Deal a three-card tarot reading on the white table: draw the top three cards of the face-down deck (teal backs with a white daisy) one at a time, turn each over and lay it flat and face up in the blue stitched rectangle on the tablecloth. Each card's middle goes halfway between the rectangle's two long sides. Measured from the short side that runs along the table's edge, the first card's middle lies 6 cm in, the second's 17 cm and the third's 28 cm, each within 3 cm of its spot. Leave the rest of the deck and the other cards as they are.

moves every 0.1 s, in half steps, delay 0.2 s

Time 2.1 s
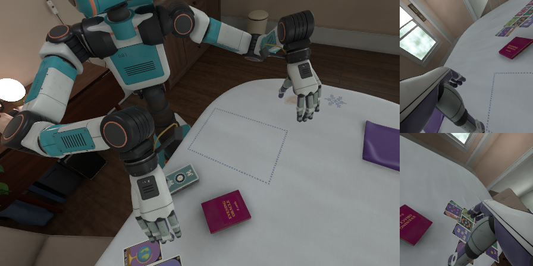C553 R471615278500600500527500404093t515490622i521603619m504605623r487605619l472601598e386587320 L562616354500600500473500596093t515510622i521397619m504395623r487394619l472398598e550615443

hold
R500496500 L500496500
R498486501e496472500 L498486501e501486502
R498474501e493450500 L499476503e500472504
R498462501e495442503 L499464503e500462507
R499458503e496438505 L500458500e501454506
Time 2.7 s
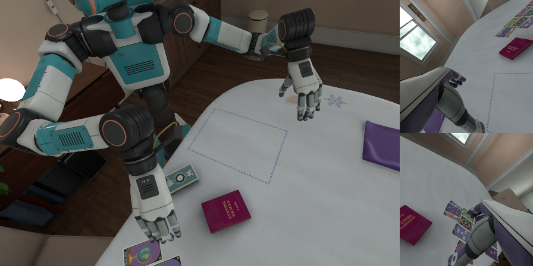C553 R471613278500600500527500404093t515490622i521603619m504605623r487605619l472601598e385585320 L562613353500600500473500596093t515510622i521397619m504395623r487394619l472398598e550614443

R501450502e496432505 L500450500e503448505
R500446500e498434504 L498446501e504448502
R500450500e499442506 L498452501e502452503
R501458502e499448506 L500458500e500456504
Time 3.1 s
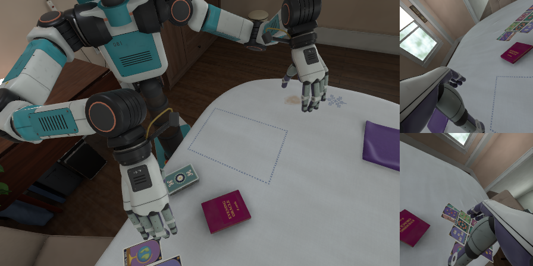C553 R471602278500600500527500404093t515490622i521603619m504605623r487605619l472601598e384571320 L562603354500600500473500596093t515510622i521397619m504395623r487394619l472399598e551603444

R498460501e499450506 L500460500e500458504
R498458501e498450504 L500458500e500458504
R500460500e499452506 L500460500e500458504
R500462500e500452504 L500460500e500458504
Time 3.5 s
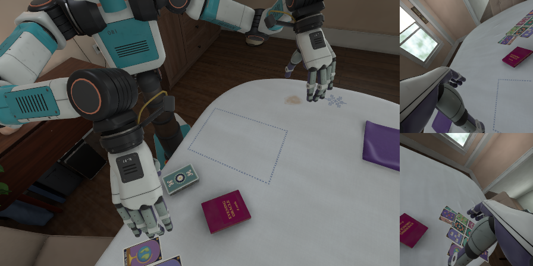C553 R471593278500600500527500404093t515490622i521603619m504605623r487605619l472601598e384558322 L562594354500600500473500596093t515510622i521397619m504395623r487394619l472398598e551593444

R500460500e499452506 L498460501e499458503
R498458501e499452506 L498458501e499458503
R499460503e499452503 L500458500e500458504
R500462500e499454503 L500460500e500458504
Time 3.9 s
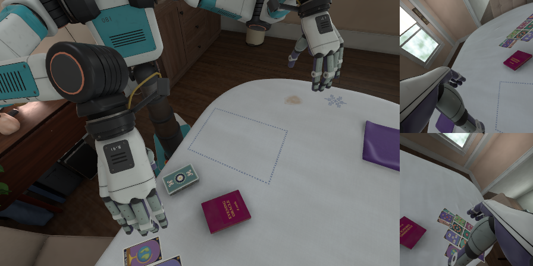C553 R471584278500600500527500404093t515490622i521603619m504605623r487605619l472601598e384547323 L562585354500600500473500596093t515510622i521397619m504395623r487394619l472398598e552583445

R500460500e500452504 L500460500e500458504
R500458500e499452503 L498460501e500458504
R500460500e499454503 L498462501e499460503
R500462500e499454503 L500462500e499458503
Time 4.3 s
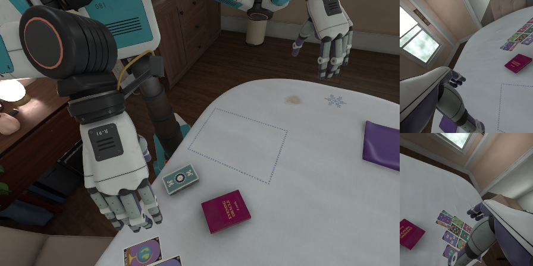C553 R471575278500600500527500404093t515490622i521603619m504605623r487605619l472601598e384536323 L562576353500600500473500596093t515510622i521397619m504395623r487394619l472398598e552573445

R498462501e499452503 L500462500e499458506
R498468501e499454503 L501468502e497462507
R498478501e499466503 L499478503e499472506
Re500480500 Le500486504
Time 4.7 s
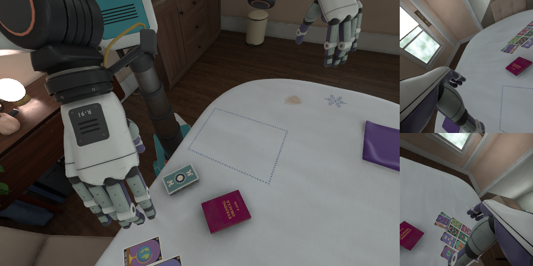C553 R471567278500600500527500404093t515490622i521603619m504605623r487605619l472601598e384526324 L562567353500600500473500596093t515510622i521397619m504395623r487394619l472398598e552564446

hold
hold
L500496500
hold
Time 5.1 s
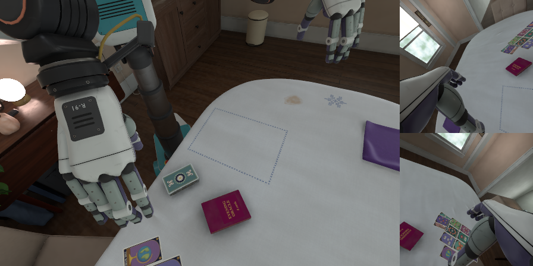C553 R471565278500600500527500404093t515490622i521603619m504605623r487605619l472601598e384521324 L562566354500600500473500596093t515510622i521397619m504395623r487394619l472399598e551560447

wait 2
Li501500500r500511503l500503501
Li502500500m501500500r500534501l501519506
Li502500500m502500500r502561482l505546501
Lr504559460l509560479
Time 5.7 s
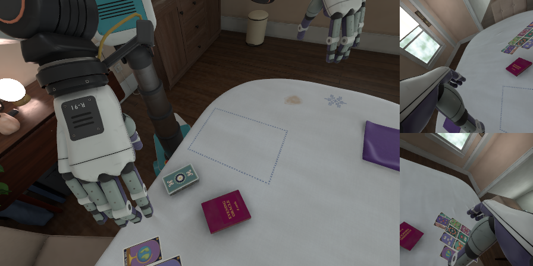C553 R471565278500600500527500404093t515490622i521603619m504605623r487605619l472601598e384521324 L562566354500600500473500596093t515510622i521397619m504395623r487397620l472399599e552560447

Lr504534464l508546470
Lr502511477l506521473
Lr500502492l502506487
Lt500499500m500501500r500502494l502501494
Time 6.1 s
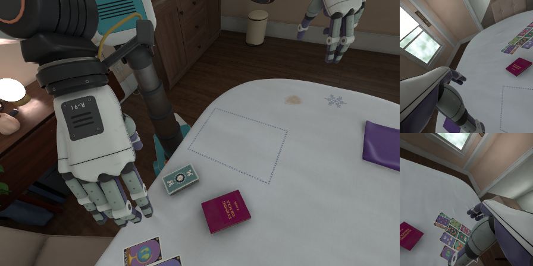C553 R471565278500600500527500404093t515490622i521603619m504605623r487605619l472601598e384521324 L562566354500600500473500596093t515510622i523397619m506395623r491466589l479462585e552560447

L488506496501496502500t500496500i500503501m500504500r500501496
L473514491501488502500t500492500i500507502m500507500
R500498500 L467520488502484503500t500490500i500509503m500510500
L464522487502484503500t500490500i500507502m500511500
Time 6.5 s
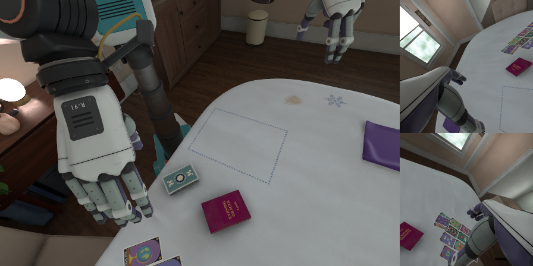C553 R471565278500600500527500404093t515490622i521603619m504605623r487605619l472601598e384521324 L561566353499600500472499596093t515508622i523397619m506397623r491468579l482467571e552560447

L463524485502484503500t500490500i500507502m500511500
L463524485503484505500t500489500i500508501m500511500
L462524484503484505500t500490500i500509501m500511500
L460524485502484503500t500493500i500510500m500511500
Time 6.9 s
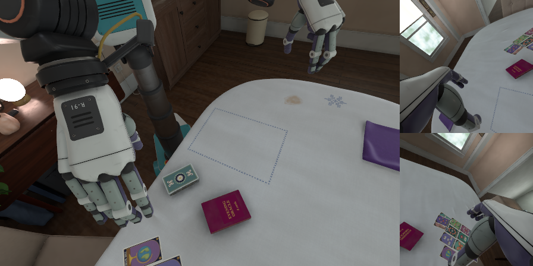C553 R471565278500600500527500404093t515490622i521603619m504605623r487605619l472601598e384521324 L553571350497600502460497592073t515496622i523407622m506410623r491468579l482467571e551562444

L460526485502484503500t500495500i500510500m500510500
L460528485503482505500t500495500i500511500m500510500
L457528484503482505500t500494500i500511500m501511500
L457530484503482505500t500493500i500511500m501511500
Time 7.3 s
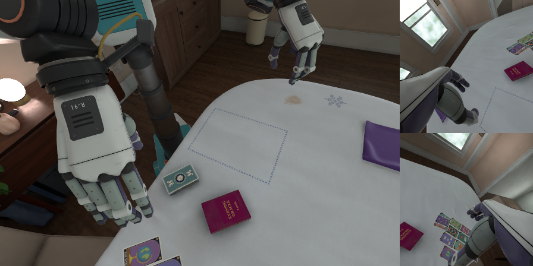C553 R471565278500600500527500404093t515490622i521603619m504605623r487605619l472601598e384521324 L544577347493600504449493586049t515486622i523420623m506424623r491468579l482467571e549565438

L457530484503480505500t500493500i500509500m500505500
L456530482505480504500t500493500m500503500
L453530482505480504500t500491500i500504500
L453532482503480505500t500495500
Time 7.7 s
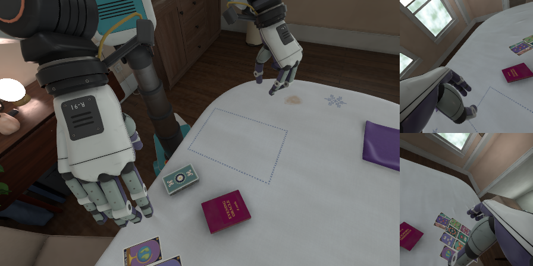C553 R471565278500600500527500404093t515490622i521603619m504605623r487605619l472601598e384521324 L535584343489599505437489577028t515478622i523433623m507436623r491468578l482467571e545571431

L453534482503480505500t500494500
L452536483503478505500t500496498i500503499m500502499
L451536481503478505500t500498500i501500500m499500500
L451536481503478505500t500499500i500499500
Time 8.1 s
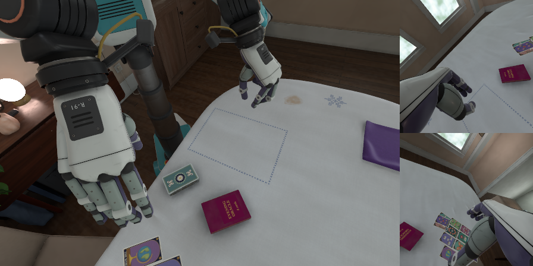C553 R471565278500600500527500404093t515490622i521603619m504605623r487605619l472601598e384521324 L524592339484599506426484566018t515470622i523437623m507437623r491468578l482467571e539578422

L449538482505476504500
L448540481505476504500e462520465
L447542479503476505500m501500500e482502467
L445542480504474507500e492490465
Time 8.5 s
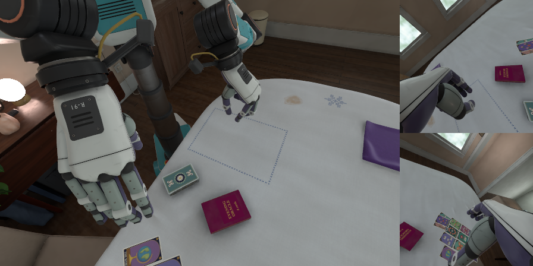C553 R471565278500600500527500404093t515490622i521603619m504605623r487605619l472601598e384521324 L513600335479598506416479551015t516468622i524437623m506437623r491468578l482467571e529585413

L445542480504474507500e490490461
L442544479504474507500e482494459
L441546478504472507500e471502461
L441546478504472507500e461508463
